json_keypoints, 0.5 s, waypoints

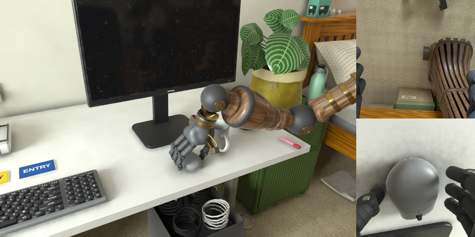R 624 -501 26, 15 -25 -96, 99 6 14, 77, tips 0 -49 145, 23 45 147, 0 45 147, -23 45 147. L 331 332 235, 0 0 -100, 0 -100 0, 126, tips 0 76 145, 23 -74 147, 0 -74 147, -23 -74 147. Camera 1004 136 550, -41 -79 -46, -89 46 2
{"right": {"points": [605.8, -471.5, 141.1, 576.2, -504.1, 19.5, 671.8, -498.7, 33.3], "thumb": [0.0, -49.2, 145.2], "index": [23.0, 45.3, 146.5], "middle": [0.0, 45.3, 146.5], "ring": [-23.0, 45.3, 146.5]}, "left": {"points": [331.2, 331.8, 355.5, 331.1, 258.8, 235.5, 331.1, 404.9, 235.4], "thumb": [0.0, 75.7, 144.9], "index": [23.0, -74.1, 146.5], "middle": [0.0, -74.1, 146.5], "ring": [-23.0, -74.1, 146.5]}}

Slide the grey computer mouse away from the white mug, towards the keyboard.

{"right": {"points": [604.8, -472.0, 140.8, 578.6, -504.8, 19.5, 668.4, -498.9, 32.6], "thumb": [0.0, -43.7, 145.2], "index": [23.0, 40.5, 146.5], "middle": [0.0, 40.5, 146.5], "ring": [-23.0, 40.5, 146.5]}, "left": {"points": [331.3, 331.6, 355.3, 331.2, 258.5, 235.3, 331.3, 404.6, 235.3]}}
